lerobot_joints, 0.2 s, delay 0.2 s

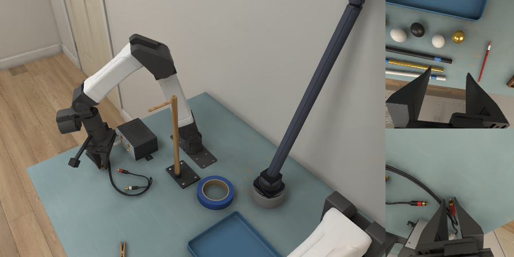R joints -25 16 111 59 91 112, 358 -396 14, -11 4 -99, 68 -72 -11, 20. L joints 1 21 81 75 89 -1, 398 292 112, 5 -3 -100, 4 100 -2, 75. Camera 559 381 831, -44 -61 -66, -81 59 0
{"right_j1.pos": -25.0, "right_j2.pos": 15.8, "right_j3.pos": 111.4, "right_j4.pos": 59.5, "right_j5.pos": 90.6, "right_j6.pos": 111.5, "right_grip.pos": 26, "left_j1.pos": 0.9, "left_j2.pos": 21.4, "left_j3.pos": 80.5, "left_j4.pos": 74.9, "left_j5.pos": 88.6, "left_j6.pos": -1.1, "left_grip.pos": 100}

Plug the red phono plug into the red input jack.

{"right_j1.pos": -24.7, "right_j2.pos": 15.7, "right_j3.pos": 111.5, "right_j4.pos": 60.0, "right_j5.pos": 90.1, "right_j6.pos": 116.0, "right_grip.pos": 33, "left_j1.pos": 0.9, "left_j2.pos": 21.4, "left_j3.pos": 80.5, "left_j4.pos": 74.9, "left_j5.pos": 88.6, "left_j6.pos": -1.1, "left_grip.pos": 100}
